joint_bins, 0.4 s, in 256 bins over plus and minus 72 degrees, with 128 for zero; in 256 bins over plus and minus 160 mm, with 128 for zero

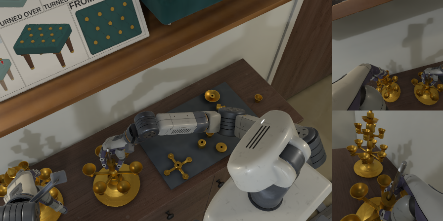R joints 49 10 -58 95 44 -69 44, 514 132 167, -22 35 -91, 87 50 -2, 20, tips 15 28 124, 24 62 125, 5 64 125, -10 43 56, -22 42 51. L joints 85 85 -34 113 105 -95 41, 400 361 521, 0 -34 -94, -100 0 0, 96, tips 15 12 123, 21 -106 124, 4 -106 125, -13 -107 122, -28 -104 102. Torso joints 750. Base. Camera -28 391 1351, 41 -39 -83, -68 -73 1

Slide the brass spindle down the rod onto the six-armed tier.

128 128 128 128 128 128 128 113 125 96 136 130 151 132 128 149 132 128 127 131 128 127 129 128 128 128 128 128 128 128 255 128 128 128 128 128 128 128 128 128 128 128 128 128 128 128 128 128 128 128
